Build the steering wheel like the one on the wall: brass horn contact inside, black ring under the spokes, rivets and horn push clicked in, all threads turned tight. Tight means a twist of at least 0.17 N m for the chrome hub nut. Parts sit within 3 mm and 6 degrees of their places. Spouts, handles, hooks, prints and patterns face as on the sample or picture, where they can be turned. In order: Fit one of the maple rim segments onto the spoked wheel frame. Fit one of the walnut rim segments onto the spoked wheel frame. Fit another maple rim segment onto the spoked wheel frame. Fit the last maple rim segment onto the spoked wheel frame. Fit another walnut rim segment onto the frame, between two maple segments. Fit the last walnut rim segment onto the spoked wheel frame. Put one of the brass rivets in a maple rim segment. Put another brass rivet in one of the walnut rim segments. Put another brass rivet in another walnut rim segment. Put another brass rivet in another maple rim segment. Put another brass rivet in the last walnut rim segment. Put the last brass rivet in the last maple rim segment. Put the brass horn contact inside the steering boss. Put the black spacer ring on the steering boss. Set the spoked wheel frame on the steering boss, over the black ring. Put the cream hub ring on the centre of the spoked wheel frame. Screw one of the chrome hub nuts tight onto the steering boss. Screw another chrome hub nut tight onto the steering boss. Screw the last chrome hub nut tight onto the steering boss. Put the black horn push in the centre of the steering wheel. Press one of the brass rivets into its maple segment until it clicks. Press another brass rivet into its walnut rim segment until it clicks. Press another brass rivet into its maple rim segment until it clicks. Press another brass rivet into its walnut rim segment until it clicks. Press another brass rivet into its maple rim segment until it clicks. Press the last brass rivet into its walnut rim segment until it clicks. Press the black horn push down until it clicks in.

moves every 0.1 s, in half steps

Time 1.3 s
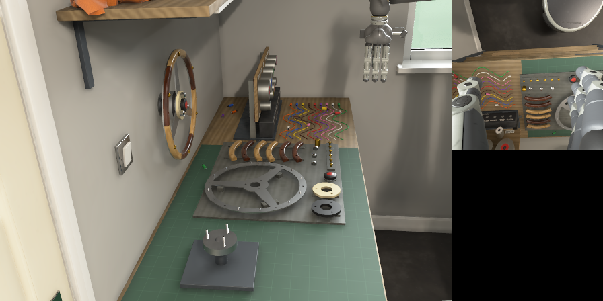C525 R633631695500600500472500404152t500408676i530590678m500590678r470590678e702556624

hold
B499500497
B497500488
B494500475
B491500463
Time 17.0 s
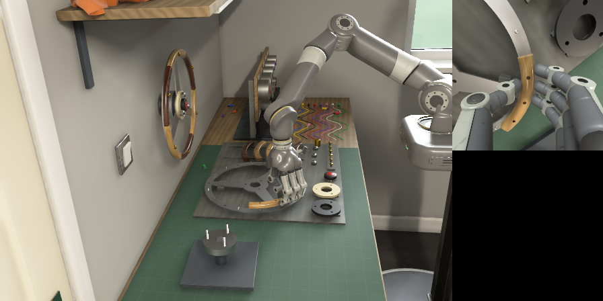C525 R535704591504600493555492417019t500479675i530519678m500521678r470518678e590586659

R500510500
R500510500
R500510500
R500510500
R500508500
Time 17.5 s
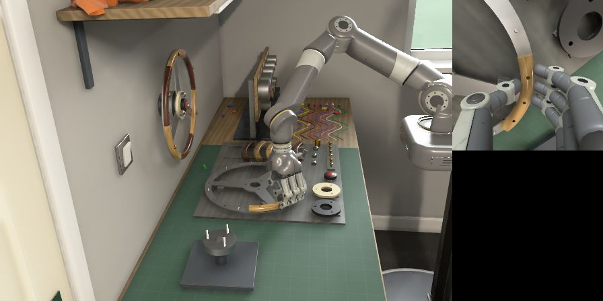C525 R535707591504600493555492417019t500479675i530519678m500520678r470517678e589588659

hold
hold
R500498500t500508497i500495498m500496498r500495498
R500496500t500502500i500499500m500499500r500499500
Rt500499500i500501500m500501500r500501500
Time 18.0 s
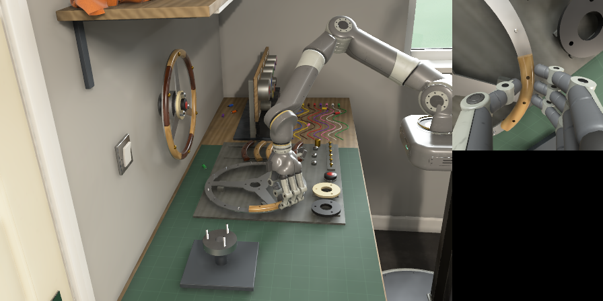C525 R535707591503600493555492417020t500477676i530519678m500521678r470518678e589588659

Rt500498500i500502500m500503500r500503500
Rt500497500i500504500m500504500r500504500
Rt500495500i500506500m500505500r500507500
Rt500495500i500506500r500506500
Rr500505500
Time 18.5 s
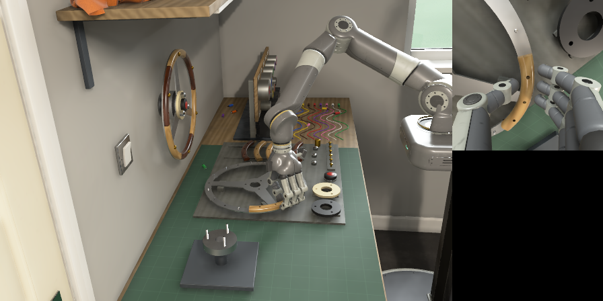C525 R535707591503600493555492417031t500472676i530526678m500526678r470525678e589588659

R500496500t500501500i500499500m500499500r500501500
R500478500t500501500i500499500
R498462508500504500500r500499500e515484510
R492460540500524500500
R481470577500544500500
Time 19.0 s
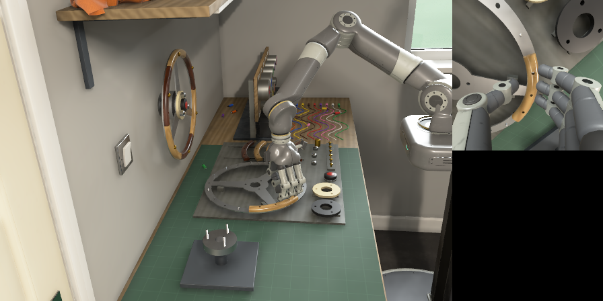C525 R533699596502600493544492411029t500473676i530525678m500525678r470525678e593584661

R474484603500558500500
R470496610500564500500e534494540
R469500612503566499500e529498536
R470502614503566499500e526498530
R470500614502566501500e523500526
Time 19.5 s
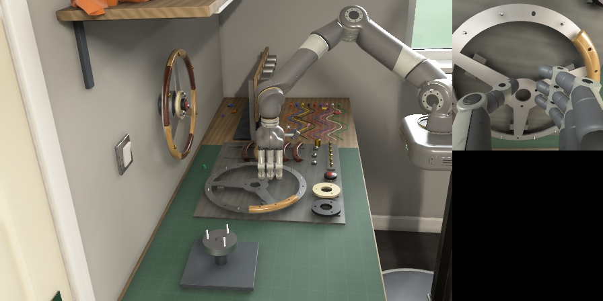C525 R525698627498600493484493402029t500473676i530525678m500525678r470525678e602582671

R470500614502566501500e520502523
R469500612503566499500e513506519
R469502612503566499500
R469502612501566498500
R470502614501566498500
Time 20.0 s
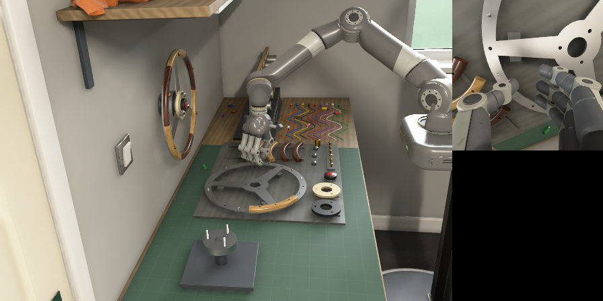C525 R516698659496600496427495432029t500473676i530525678m500525678r470525678e606584677

R470502614503564499500
R469504612503564499500e492528512
R467504611503566499500e488538512
R469506612503566499500
R470506605500562500500
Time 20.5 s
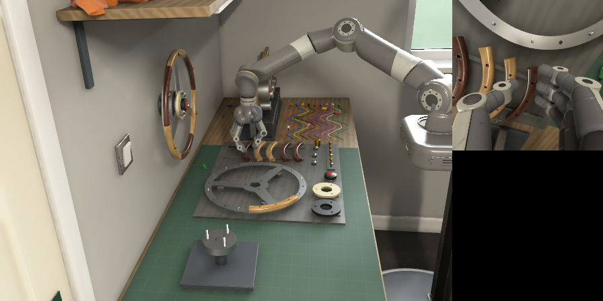C525 R508699690497600499401497488029t500473676i530525678m500525678r470525678e602593679

R474506596500556500500
R481510573502542501500
R487512547502526501500
R492508521502512501500
hold
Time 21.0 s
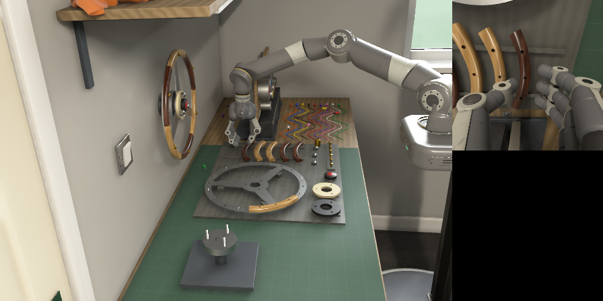C525 R504702705497600500402497517029t500473676i530525678m500525678r470525678e597603679

hold
hold
hold
hold
R502514501
R502528501
